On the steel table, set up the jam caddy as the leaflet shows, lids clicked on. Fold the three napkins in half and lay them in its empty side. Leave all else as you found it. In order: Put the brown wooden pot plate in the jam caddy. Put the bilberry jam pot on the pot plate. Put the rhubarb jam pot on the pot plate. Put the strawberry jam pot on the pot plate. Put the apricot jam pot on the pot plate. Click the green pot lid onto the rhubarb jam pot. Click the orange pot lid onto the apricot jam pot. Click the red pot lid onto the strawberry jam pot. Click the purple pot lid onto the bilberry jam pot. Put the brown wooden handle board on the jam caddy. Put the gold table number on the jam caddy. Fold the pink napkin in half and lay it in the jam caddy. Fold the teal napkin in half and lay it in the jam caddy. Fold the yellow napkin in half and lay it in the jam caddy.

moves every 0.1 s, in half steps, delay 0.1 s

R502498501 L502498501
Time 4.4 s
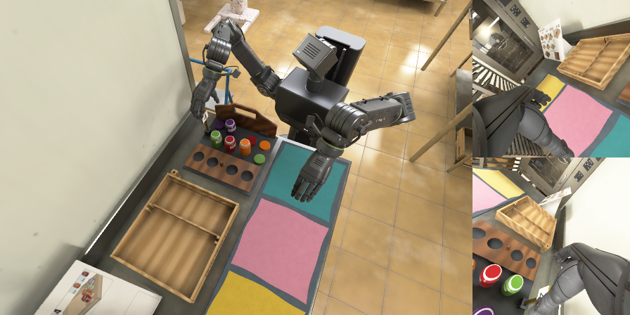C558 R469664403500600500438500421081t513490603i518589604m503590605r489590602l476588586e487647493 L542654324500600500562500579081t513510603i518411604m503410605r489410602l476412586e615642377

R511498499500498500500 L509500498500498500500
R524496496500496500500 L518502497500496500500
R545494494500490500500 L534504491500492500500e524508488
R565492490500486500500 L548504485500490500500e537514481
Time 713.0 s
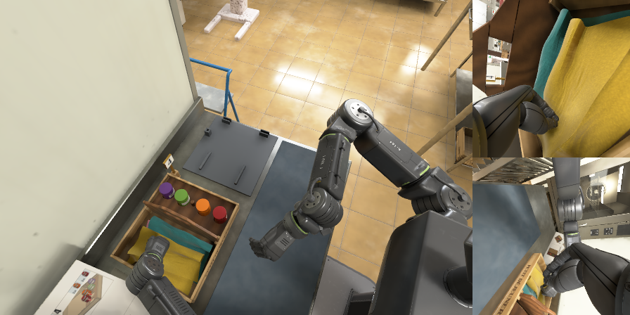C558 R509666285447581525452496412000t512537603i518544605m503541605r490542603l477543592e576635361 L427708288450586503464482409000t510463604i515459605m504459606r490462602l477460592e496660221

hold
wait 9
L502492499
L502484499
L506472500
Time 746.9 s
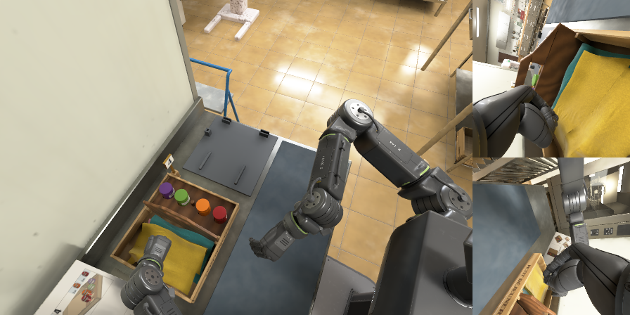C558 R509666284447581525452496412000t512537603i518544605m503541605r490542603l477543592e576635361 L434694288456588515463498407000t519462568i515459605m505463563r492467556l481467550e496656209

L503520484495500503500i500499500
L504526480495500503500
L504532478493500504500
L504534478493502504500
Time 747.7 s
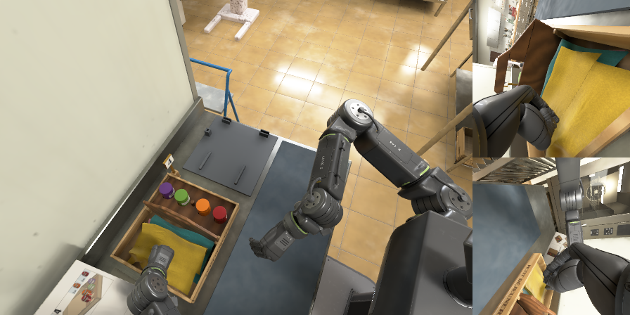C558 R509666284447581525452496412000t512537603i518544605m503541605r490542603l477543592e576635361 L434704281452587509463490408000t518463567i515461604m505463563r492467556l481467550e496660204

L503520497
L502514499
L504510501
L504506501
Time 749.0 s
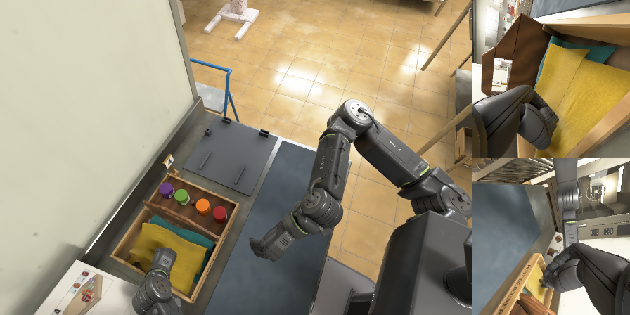C558 R509666284447581525452496412000t512537603i518544605m503541605r490542603l477543592e576635361 L434708282453588510463491408000t518463567i515460604m505463563r492467556l481467550e497662205

L507498510
L509498511
L507498510502500501500
L508498509
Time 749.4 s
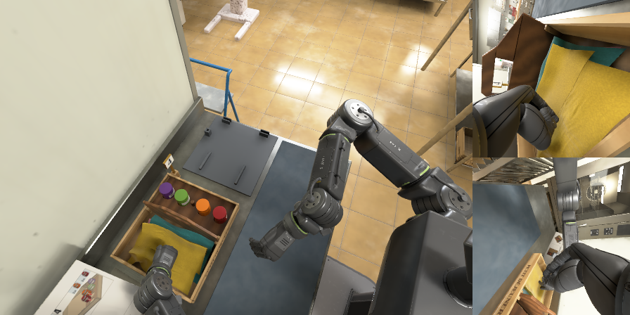C558 R509666284447581525452496412000t512537603i518544605m503541605r490542603l477543592e576635361 L435708283453588511463492407000t518463567i515460604m505463563r492467556l481467550e497662206

L506498508
hold
hold
hold
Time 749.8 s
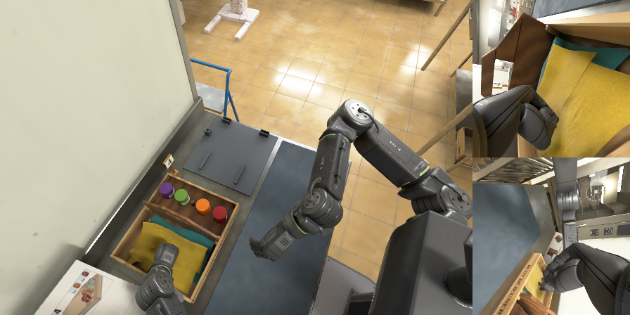C558 R509666284447581525452496412000t512537603i518544605m503541605r490542603l477543592e576635361 L436708285453588511463492407000t518463567i515460604m505463563r492467556l481467550e497662206

L502492501
L502486501
L501480496e497486503
L499480489498500501500
L496488484495500503500
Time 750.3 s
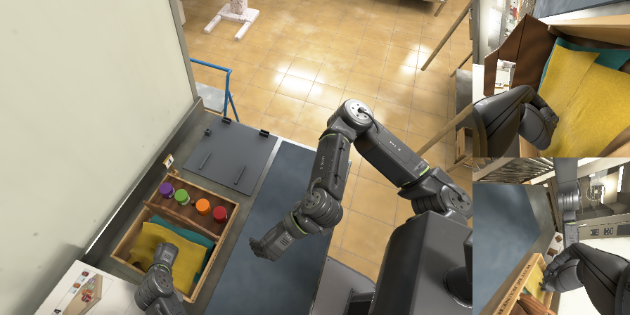C558 R509666284447581525452496412000t512537603i518544605m503541605r490542603l477543592e576635361 L435706284453588511463492407000t518463567i515460604m505463563r492467556l481467550e496660205

L494498484
L496506486
L496512491498500501500
L500514494
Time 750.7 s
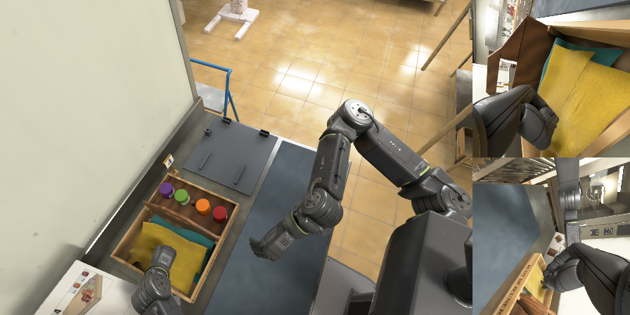C558 R509666284447581525452496412000t512537603i518544605m503541605r490542603l477543592e576635361 L434706282452587510463490408000t518463567i515460604m505463563r492467556l481467550e496660205

L501514496
L502510499
hold
L504502501
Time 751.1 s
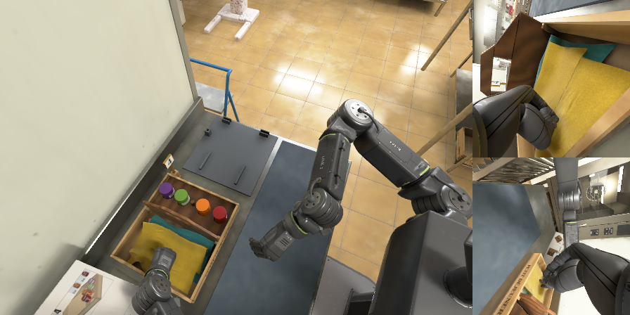C558 R509666284447581525452496412000t512537603i518544605m503541605r490542603l477543592e576635361 L434709281452587509463489408000t518463567i515460604m505463563r492467556l481467550e497661205

L503502503
L505502506501500498500
L507502506
L508502509502500499500
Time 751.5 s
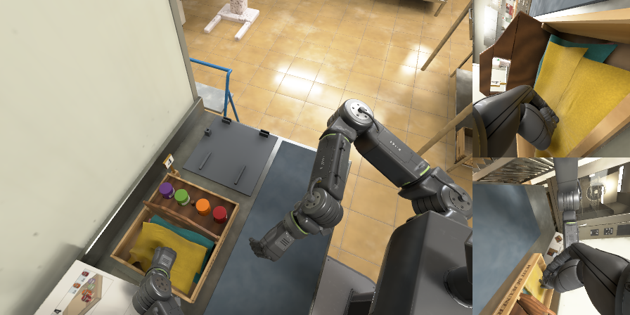C558 R509666284447581525452496412000t512537603i518544605m503541605r490542603l477543592e576635361 L434709282452587509463490408000t518463567i515462604m505463563r492467556l481467550e497661205

L508500509
L508500509i499496501
L507500510
L507500510i499495502
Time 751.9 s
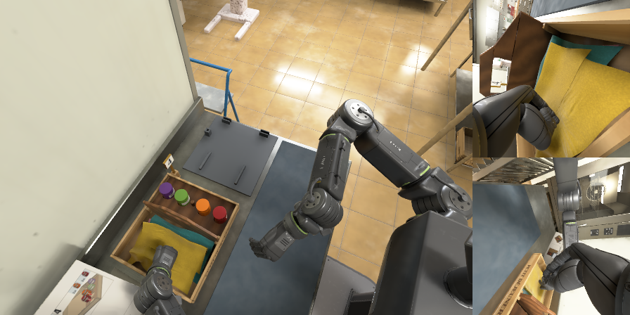C558 R509666284447581525452496412000t512537603i518544605m503541605r490542603l477543592e576635361 L435709283453588510463491408000t518463567i515463603m505463563r492467556l481467550e497662206

L507500510502500499500
L508500509i499496502
L506500508
Li500497501
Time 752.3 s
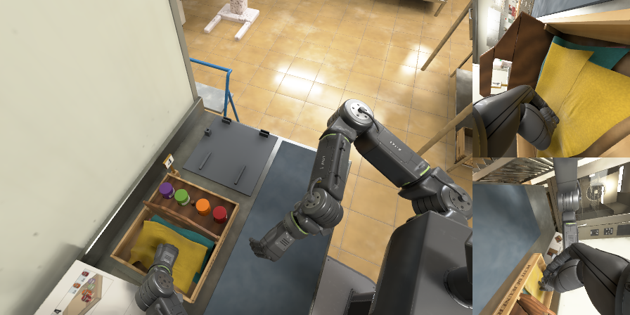C558 R509666284447581525452496412000t512537603i518544605m503541605r490542603l477543592e576635361 L435709284453588511463492407000t518463567i515463603m505463563r492467556l481467550e496662206

Li500498501
hold
Li499498501
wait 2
L506494502
L508486502
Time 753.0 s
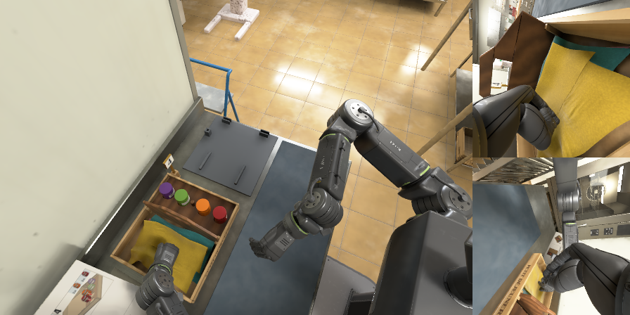C558 R509666284447581525452496412000t512537603i518544605m503541605r490542603l477543592e576635361 L435709285453588511463492407000t518463567i515464603m505463563r492467556l481467550e496662206

L510476501
L512470501
L517468507502500499500i500498501
L523470513505500497500
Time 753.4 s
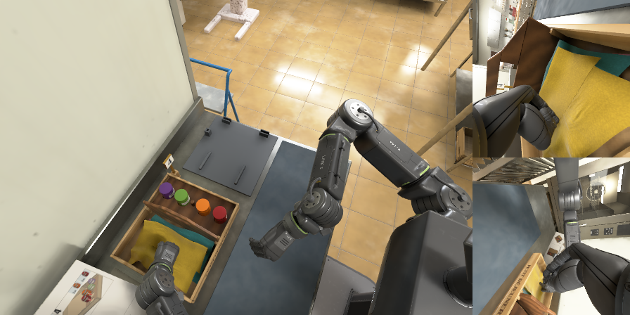C558 R509666284447581525452496412000t512537603i518544605m503541605r490542603l477543592e576635361 L437705285453588511463492407000t518463567i515461604m505463563r492467556l481467550e496660205

L524474517505500497500
L522478517505500497500
L516482515504500499500
L514486510
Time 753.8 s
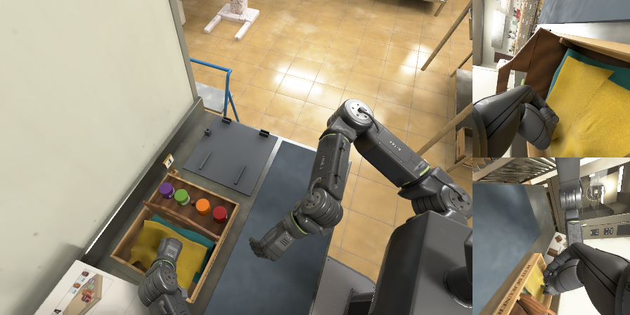C558 R509666284447581525452496412000t512537603i518544605m503541605r490542603l477543592e576635361 L440701288455588514463495407000t518463567i515460605m505463563r492467556l481467550e496659204

L508492507
hold
L504498501
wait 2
Lt500500502i499497501
Lt499502515i499487503m500499509r500501504l500500501
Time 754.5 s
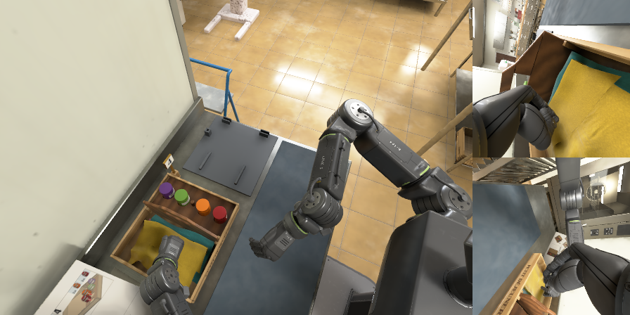C558 R509666284447581525452496412000t512537603i518544605m503541605r490542603l477543592e576635361 L441700289455588514463496407000t518463568i515460605m505463563r492467556l481467550e496659204

Lt497516532i500469503m499491526r499498522l500502512
Lt496536534i501460500m498468539r498476542l499492532
Lt496544522i503463497m499450533r498452541l495465539
Lt498534506i503476496m500456517r499451524l495447524
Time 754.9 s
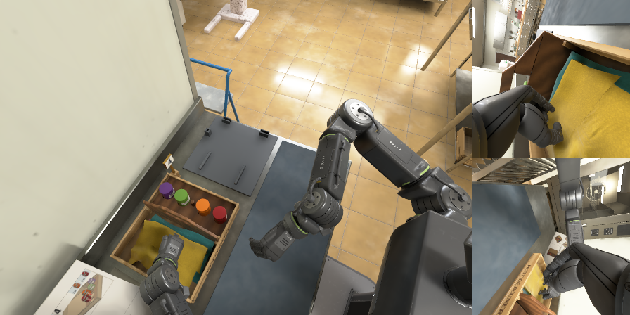C558 R509666284447581525452496412000t512537603i518544605m503541605r490542603l477543592e576635361 L441700289455588514463496407050t514493605i515423607m503437602r490448597l480460582e496659204

Li503488497m500479504r499464505l496453504
Lt500506498m500491499r500484499
Lr500492499l500490496
L504498501502500499500t499492501i500505501m500503499r500503499l501513504
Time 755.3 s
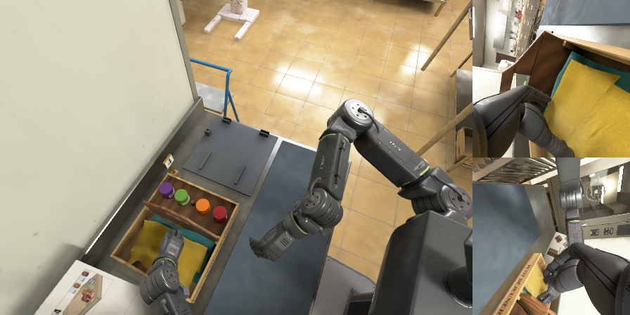C558 R509666284447581525452496412000t512537603i518544605m503541605r490542603l477543592e576635361 L441700289455588514463496407081t513510603i518411604m503412606r489412603l476413586e496659204

L504498501503500497500i500505501m500504500r500504499l500502501
L503500503506500493500t500486501i500509501m500510500r500509500l500504502
L503500503511500491500t500488500i500512500m500512500r500511500l500501501
L503500505514502487500t500489500i500511500m500512500r500513500l500509502
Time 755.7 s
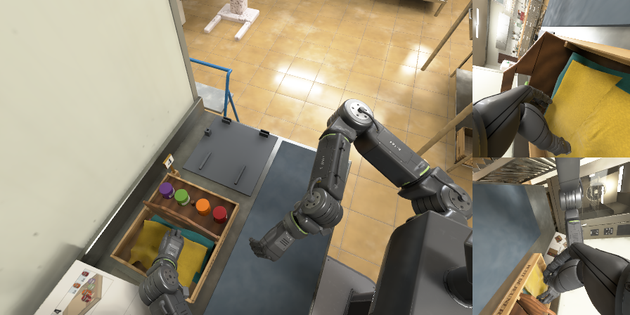C558 R509666284447581525452496412000t512537603i518544605m503541605r490542603l477543592e576635361 L441700289458589517463501407062t513496605i518422606m503421605r490421602l477421590e497660204

L505502506517502486500t500488500i500510500m500512500r500512500l500511501e500512506
L505502506517502486500t500487500i500511500m500512500r500512500l500511500
L505502506517500486500t500488500i500511500m500512500r500512500l500511500
L505502506517500486500t500497500i500511500m500505500r500505500l500505500
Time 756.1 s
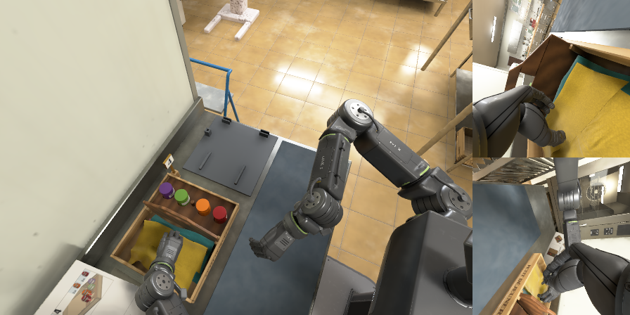C558 R509666284447581525452496412000t512537603i518544605m503541605r490542603l477543592e576635361 L442701290465590526463513408033t513482605i518436606m503436605r490436602l477435592e497662205

L504502507517500484500t500497500m500505500r500505500l500505500
L504502507517502484500t500501500i500501500m500501500r500501500l500499500
L504504507517502484500t500501500
L505504506517502486500t500504500i500495500m500497500r500496500l500495500
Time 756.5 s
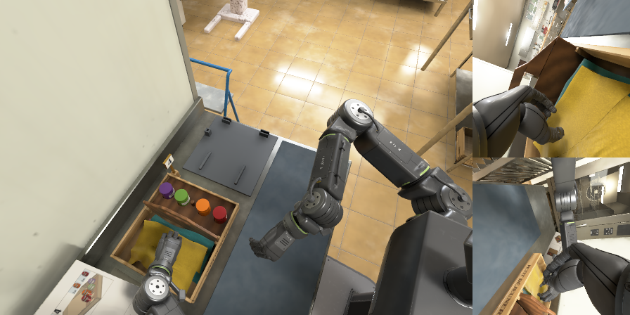C558 R509666284447581525452496412000t512537603i518544605m503541605r490542603l477543592e576635361 L442702292474590536464525410028t513481605i518441606m503440605r490440602l477438592e497666206

L505504506515500485500
L505504506514500487500t500504500i500496500m500496500r500496500l500496500
L505508506512500489500l500498500
L503510503509500492500
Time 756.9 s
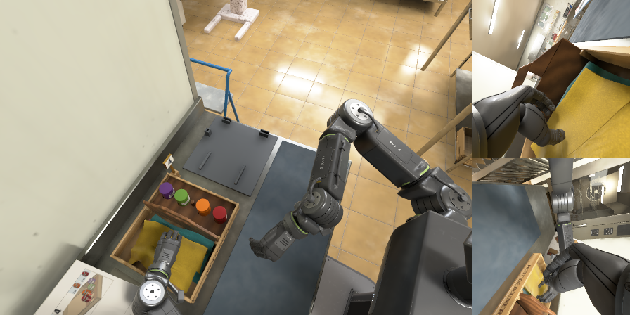C558 R509666284447581525452496412000t512537603i518544605m503541605r490542603l477543592e576635361 L443703293482588543466536413037t512485605i518436606m503436605r490436602l477433592e498669208

L504514501
L504512501
L504512501
L504510501
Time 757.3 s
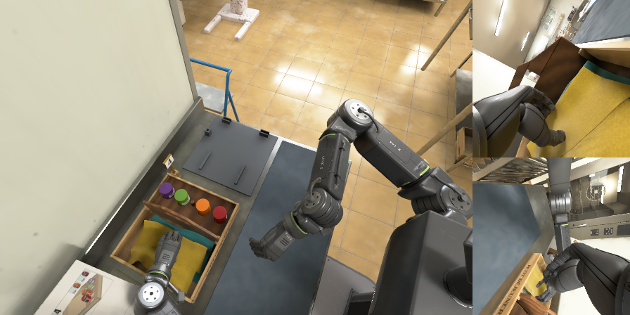C558 R509666284447581525452496412000t512537603i518544605m503541605r490542603l477543592e576635361 L443705293483588545467538414038t512486605i518435606m503435605r489435602l477433592e498670208

L502508501
hold
hold
L502504499498500501500
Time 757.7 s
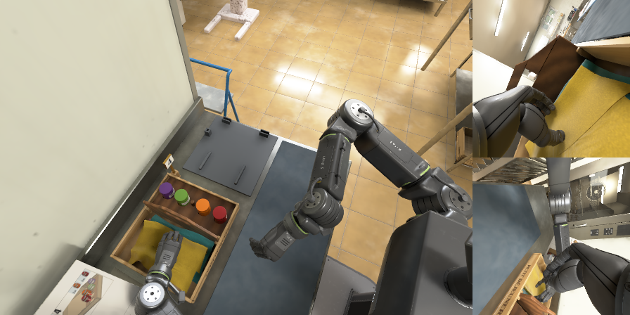C558 R510666284447581525452496412000t512537603i518544605m503541605r490542603l477543592e576635361 L443706293483588545467538414037t512485605i518435606m503435605r489435602l477433592e498671209

L501504498493500502500
L499504496490500505500t501502500
L500504494488500505500
L500504494488500507500t501504500
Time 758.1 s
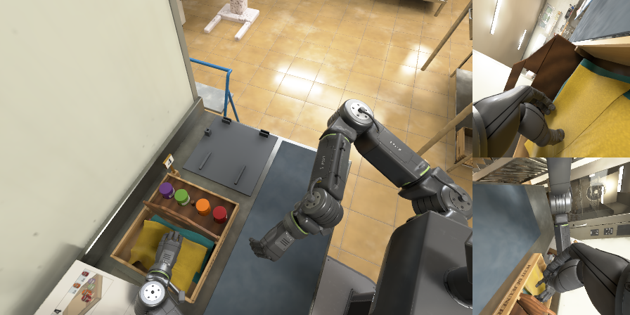C558 R510666285447581525452496412000t512537603i518544605m503541605r490542603l477543592e576635361 L443707293481589541466533412034t512482604i518435606m503435605r489435602l477433592e498670209

L498502491488500505500t501506501
L498502491488500505500t501507501
L498504491488500505500
L498504491488500507500t501508501
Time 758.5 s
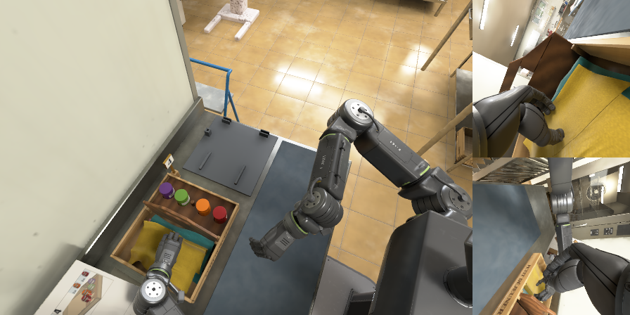C558 R510666285447581525452496412000t512537603i518544605m503541605r490542603l477543592e576635361 L442707291479591535465526410035t512483604i518436606m503435605r489435602l477433592e497668209

L498504491488500507500
L498504491488500507500t502509501
L498504491488500505500t502509500
L498504491488500505500
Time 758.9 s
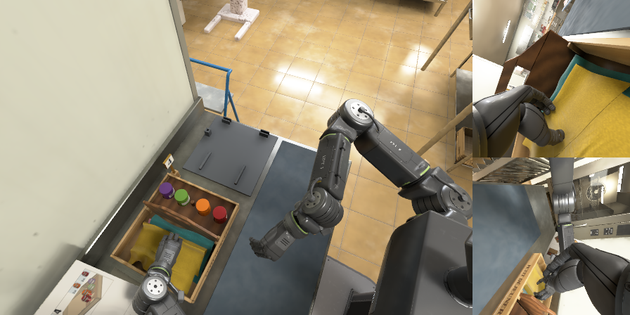C558 R510666285447581525452496412000t512537603i518544605m503541605r490542603l477543592e576635361 L441707290475593528464518408036t512484605i518436606m503435605r489435602l477433592e497667209

Lt502509500
Li500498499
Lt502508500
hold
